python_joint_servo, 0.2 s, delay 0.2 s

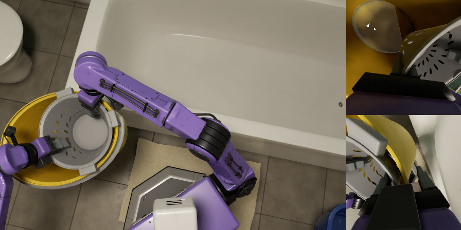R joints 157 -7 26 67 41 -106 34, 495 -9 741, -6 18 -98, 43 -88 -19, 70. L joints 148 54 55 104 119 89 12, 454 156 698, 2 -52 -85, -4 -85 52, 11. Torso joints 379. Camera 168 -53 1715, 17 -13 -98, -55 -84 1
right.servo_j([2.735, -0.129, 0.456, 1.164, 0.712, -1.857, 0.600])
right.gripper.move(0.070)
left.servo_j([2.576, 0.944, 0.958, 1.820, 2.082, 1.557, 0.213])
left.gripper.move(0.011)
torso.move(0.379)

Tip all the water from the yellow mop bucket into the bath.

right.servo_j([2.726, -0.145, 0.492, 1.214, 0.605, -1.804, 0.607])
left.servo_j([2.583, 0.955, 0.962, 1.823, 2.085, 1.555, 0.213])
left.gripper.move(0.000)
